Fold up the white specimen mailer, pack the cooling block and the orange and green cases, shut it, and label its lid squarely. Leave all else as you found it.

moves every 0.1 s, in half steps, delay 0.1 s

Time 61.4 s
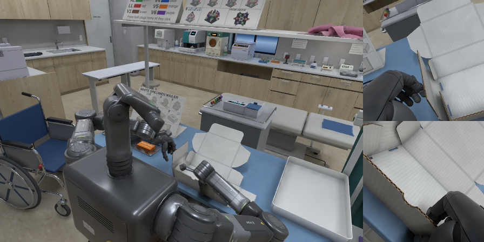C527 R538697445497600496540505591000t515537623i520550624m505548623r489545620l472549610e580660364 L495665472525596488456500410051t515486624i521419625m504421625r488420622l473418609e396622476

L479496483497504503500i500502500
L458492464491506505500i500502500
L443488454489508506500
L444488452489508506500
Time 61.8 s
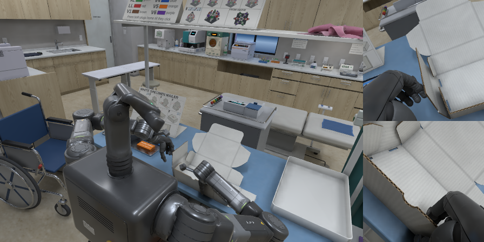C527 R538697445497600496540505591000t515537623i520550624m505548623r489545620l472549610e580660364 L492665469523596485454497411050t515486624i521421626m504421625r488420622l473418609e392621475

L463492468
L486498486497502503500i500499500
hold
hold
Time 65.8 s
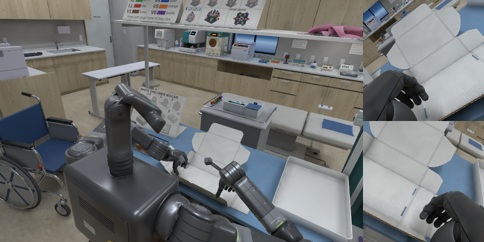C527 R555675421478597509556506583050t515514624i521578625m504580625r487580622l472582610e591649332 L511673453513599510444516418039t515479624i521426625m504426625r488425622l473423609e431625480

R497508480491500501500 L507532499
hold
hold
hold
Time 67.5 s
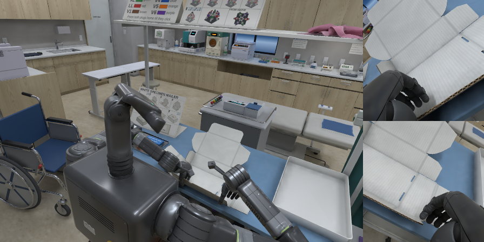C527 R555677416476597502556512582050t515514624i521578625m504580625r487580622l472582610e591647328 L516693456503600504443505418029t515474624i521430625m504429625r488432622l473430609e436634478

L510534519478516517500t500496499m500501500r500502500l500502500
L506520511483514510500t501486496i500507499m500504499r500504500l500503500
Lt503472490i499515496m500507498r500503500
L496502500497502501500t504469486i499518494m500509497
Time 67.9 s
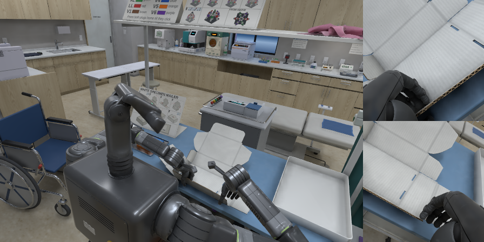C527 R555677416476597502556512582050t515514624i521578625m504580625r487580622l472582610e591647328 L518697458495600493437491423008t516459620i521436624m504435624r488435622l473433609e434634479

Lt502481491
Lt501484492i500518493m500507498r500504500l500504500
Lt501485493
L498500499t502484492i500519493m501507498r500504500l500504500
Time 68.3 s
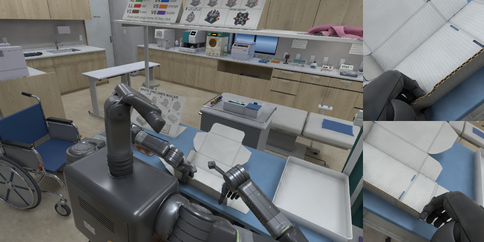C527 R555677416476597502556512582050t515514624i521578625m504580625r487580622l472582610e591647328 L518697458495600493437491423000t516454618i521439623m504439623r488437622l473435609e434634479

L498500499497500501500t502482492m501507498r500503500l500503500
Li499519493
L498502499497500503500t502481491m500507498r500502500l500502500
L498506499488500508500t502479489i498519492m500508497r500503500l500502500
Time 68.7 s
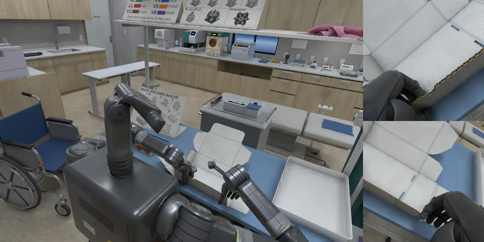C527 R555677416476597502556512582050t515514624i521578625m504580625r487580622l472582610e591647328 L518697458494600492437490423000t517454620i522440624m505440623r488440622l473439609e434634479

L500512500482500512500i498519492
L498512499483500510500m500508497r501506497l499502500
hold
hold
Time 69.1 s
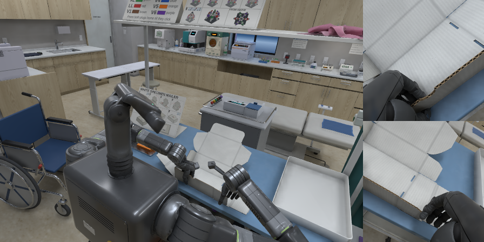C527 R555677416476597502556512582050t515514624i521578625m504580625r487580622l472582610e591647328 L518697459490598484438481424000t516455620i520442623m504441623r488443621l472441609e435633479

Lt502477488i500518493r500503499
hold
R486510499498500499500
R463532500493502497500
R454556501493504495500
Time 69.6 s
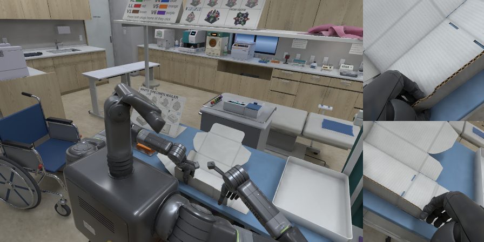C527 R554678415476597501556513582050t515514624i521578625m504580625r487580622l472582610e591648328 L518697459490598484438481424000t516456621i519442624m504442623r488443621l472442609e435633479

R465574501500502494500
R494568509510502491500 L493512497499500504500
R528542522519500490500e494506467
R550514542522500494500
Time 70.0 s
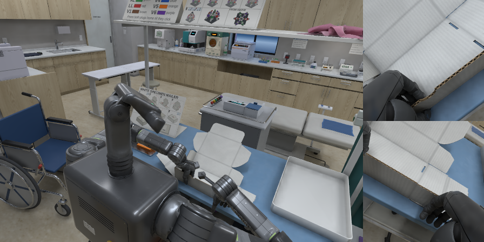C527 R551692417481598505558507581050t515514624i521579625m504579625r487580622l472582610e588655329 L518697459489598484438481424000t516456621i519442624m504442623r488443621l472442609e435633479

R554504558520500499500
R539502569516500509500
R521502577514502514500
R495500578513500516500i501502501
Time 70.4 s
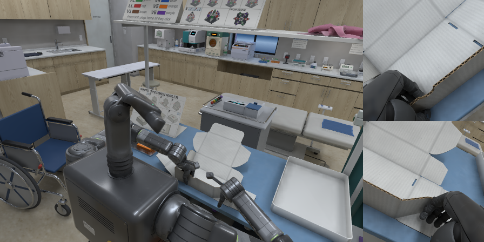C527 R559693428479597515558500581050t515514624i521578625m504580625r487580622l472582610e588655328 L518697458489598484438481424000t516456621i519443623m504442623r488443621l472442609e435633479

R465500570512500513500
R442500554510500513500
R427500538508500512500e482532545
R422500516507500509500
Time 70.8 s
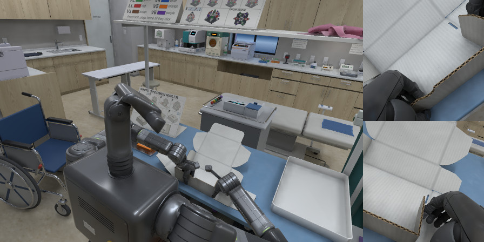C527 R552693441470593522558500581050t515514624i521579626m504580625r487580622l472582610e585661338 L518697458489598483438480424000t516456621i519443623m504442623r488444621l472442609e435633479

R418498495
R433498484
R460498486
hold
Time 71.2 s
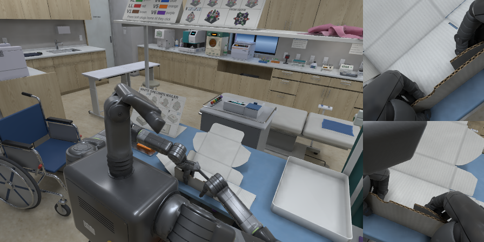C527 R538693440467591524558500581051t515514624i521581626m504580625r487580622l472582610e581667343 L518697458489598484438481424000t516456621i519443623m504442623r488444621l472442609e435633479

Ri500498499
R512480509499500497500
R533448524496500494500
R555420529494500493500
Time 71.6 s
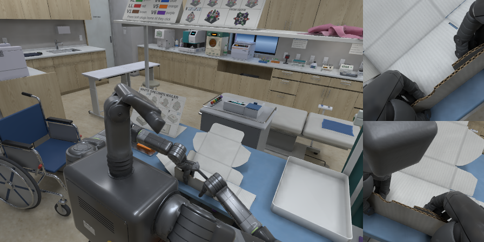C527 R539691441468592524558500581050t515514624i521580625m504580625r487580622l472582610e582667343 L518697458489598484438481424000t515456621i519443623m504442623r488444621l472442609e435633479

R569412517494500493500
R578416499496500494500e533438492
R583422481e534438468
R567440477499500497500
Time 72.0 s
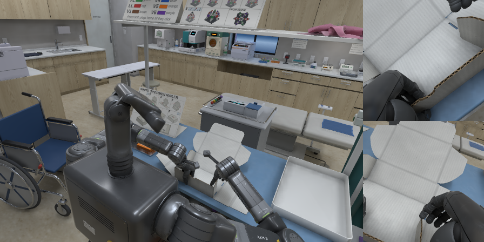C527 R553675443471594521558500581050t515514624i521579625m504580625r487580622l472582610e587657347 L518697458489598483438480424000t516456621i519443623m504442623r488444621l472442609e435633479

R537466483
hold
hold
Lt502476487r500501500
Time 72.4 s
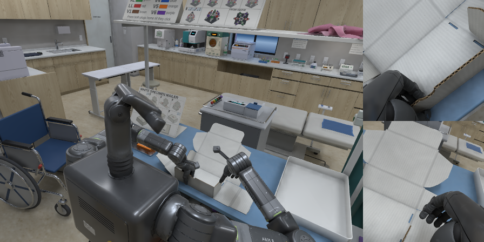C527 R560669440472594520558500581050t515514624i521579625m504580625r487580622l472582610e590651342 L518697458489598484438481424000t515456621i519443623m504443623r488444621l472442609e435633479

hold
hold
R496500500
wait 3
R543502504499496497500
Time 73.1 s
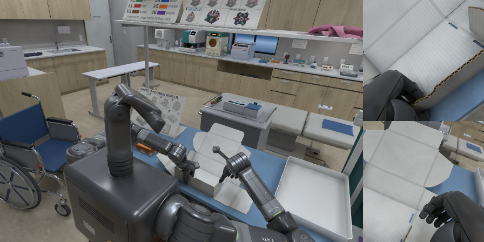C527 R560670440472594520558500581050t515514624i521579625m504580625r487580622l472582610e590651342 L518697458489598484438481424000t515456621i519443623m504443623r488443621l472442609e435633479

R589504510497490497500
R621508514496488494500
R619512520494486493500
R607518534490486494500
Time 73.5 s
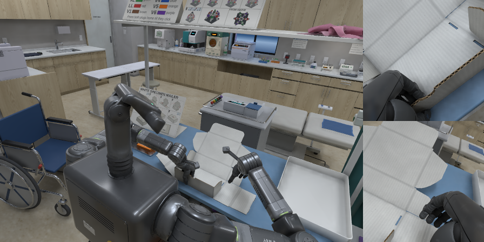C527 R576671443473595517553500585050t515514624i521579625m504580625r487580622l472582610e591648340 L518697458489598484438481424000t515456621i519443623m504442623r488443621l472442609e435633479

R590522549482486497500
R567524553473488502500
R550524548465490507500
R537528543461492512500
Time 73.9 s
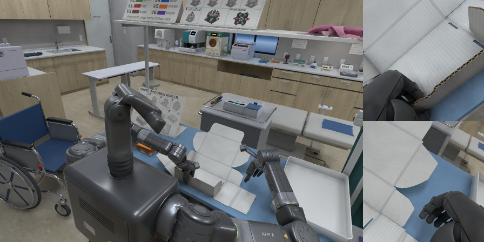C527 R592675450473596504546509588050t515514624i521579625m504580625r487580622l472582610e591646350 L518697458489598484438481424000t515456621i519443623m504443623r488443621l472442609e435633479

R530534542461494512500
R522558543471496508500
R508578544483498504500
R468568541497502507500
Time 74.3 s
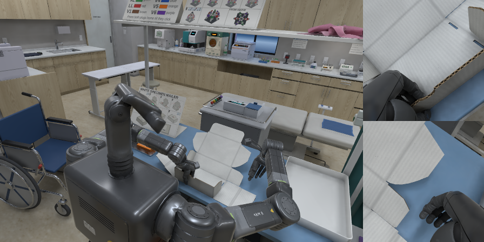C527 R598685458466591478540535585050t515514624i521579625m504580625r487580622l472582610e583642375 L518697458489598484438480424000t515456621i519443623m504443623r488443621l472442609e435633479

R432538531506506511500
R420516500517512507500e513542447
R434506467523514501500
R445498454532514496500 Li501516493m500507496r500502499
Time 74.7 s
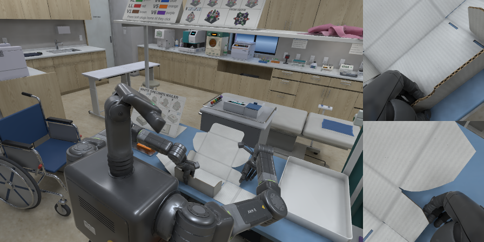C527 R588692463460590482540535585050t515514624i521579625m504580625r487580622l472582610e581647374 L518697459489598483438480424000t515456621i519443623m504443623r488443621l472442609e435633479

R448490464536510491500
R443486481538510485500i500500501
R436484494537510483500
R427488510533512483500 Lt501476487i500515494m501506497r500501500
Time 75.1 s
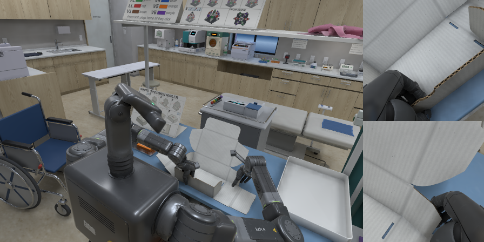C527 R579691457465594506549513586051t515514624i521580625m504580625r487580622l472582610e586655355 L518697459489598484438480424000t516456621i521443623m503443622r487444621l472442609e435633479

R423492525528514483500i500497500
R421502542519516486500i500495500
R423512553511518489500i501492500 Li499512496m500505498r501504499
R433524559500524489500t500501500i503499500 L500510496t504473485i498514494m500503499
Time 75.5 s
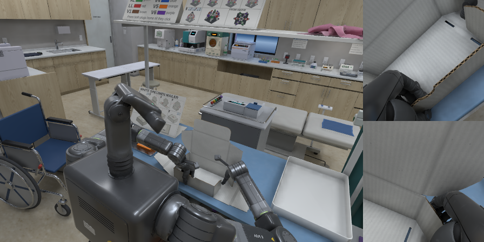C527 R567690461478594527558491581053t515515624i519586626m504580625r487580622l472582610e583662353 L517698459488598484438480424000t516457621i522444623m504445622r487445621l472442609e435633479

R447536558492528488500t500509499i503495500m500497500r500498500l500497500
R468528541491522490500t501519497i502491499m500494499r500501500l500500499 Lt503473485r500498500
R487516521493512495500t501519496i501490499r500501500
Rt500506499m500498500
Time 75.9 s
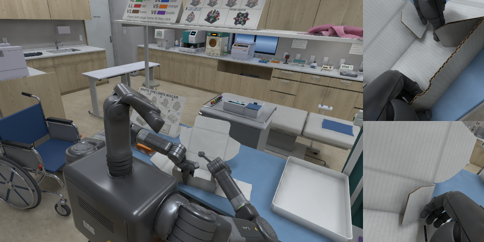C527 R557695472489595528570487570032t516529622i520578625m504575624r487579622l472581609e573668368 L517697459489598483438480424000t517457621i520443623m504446621r488447620l472442609e435633479

R501500498t499494501i500498500m500502500 Lr500502499
R500482485505488504500t499489503m500503501e520490476
R496462466512476509500t499489502i500502501
R498440445515472510500t500492501i501503500m500502500
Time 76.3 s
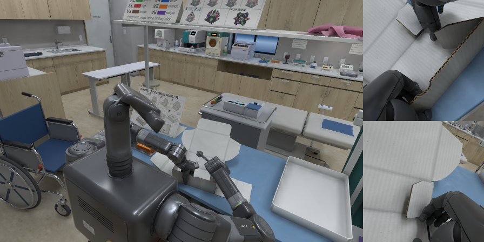C527 R556695471488595527569488571032t515528623i520574625m504576625r487580622l472582609e573668367 L517698459489598483438480424000t517457621i520443623m504446621r488447620l472442609e435633479

R495430431513474512500t500494500i501503500
R497426421505484509500t500495500m500501500
R502426415497494507500
R507428408490504504500t500495501i500502501m500501501l500500501 Lt502472485i500517494m500504500l500502500
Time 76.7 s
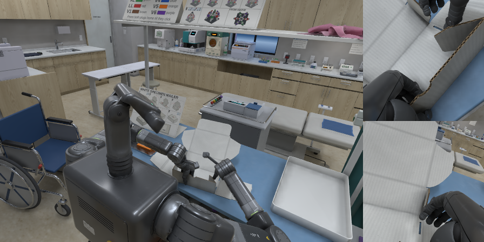C527 R556683459477592532558486580043t515519624i521577625m504578625r487580622l472582609e582663353 L517697459489598483438480424000t517457621i520443623m504446621r488448619l472442609e435633479

R513434408483510504500t500494501e533450455
R510454433486508503500t500497500i500501500m500501500e524460471
R506478468
hold
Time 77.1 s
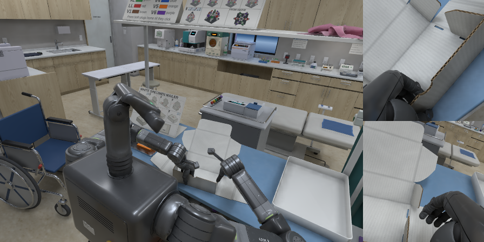C527 R558670443476593527561493579050t515514624i521579626m504579626r487580622l472582610e588655344 L517697459489598484438480424000t518458622i523444624m504447623r488448619l472443609e435633479

hold
hold
hold
Lt499471484i497516493m501503498
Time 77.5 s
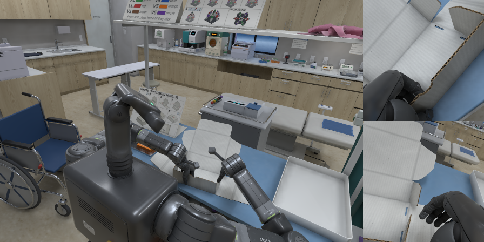C527 R558670442476594525562495579050t515514624i521579625m504579625r487580622l472582610e588654344 L518697459489598484439480424000t518458622i523444624m504447622r488448619l472444609e435633479

R502500501
hold
R502498501
R500498500
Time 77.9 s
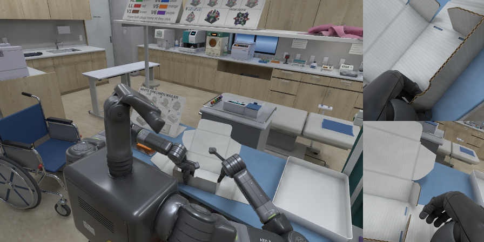C527 R558670442476594525562495579050t515514624i521579625m504579625r487580622l472582610e588654344 L518697458489598484438480424000t516458622i520444624m504446623r488448619l472444609e435633479

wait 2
R525500519500490500500t500505500i500496500m500496500r500496500l500497500
R550504537497480501500t500510500i500490500m500490500r500490500l500491500
R568508551497474501500t501504500i500498500m500499500r500494500l500494500
R562516555499472502500t501516498i500493499m500497499r500495500l500494500 Lt500472485m500505497
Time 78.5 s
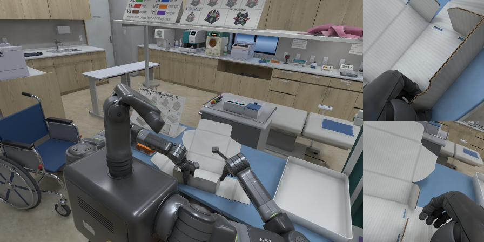C527 R564671446474594522555496583037t515520624i521572625m504573625r487573622l472576610e589653345 L518697458489598484438480424000t516457622i520444624m504446623r488448619l472444609e435633479

R555522556500474500500t500502500i500496500m500496500r500497500l500499500
R548530558500476500500t500502500m500495500r500496500l500496500
R536542555500482500500t500499501i500498500m500496500r500497500
R524554553500488500500t501508498i500496499
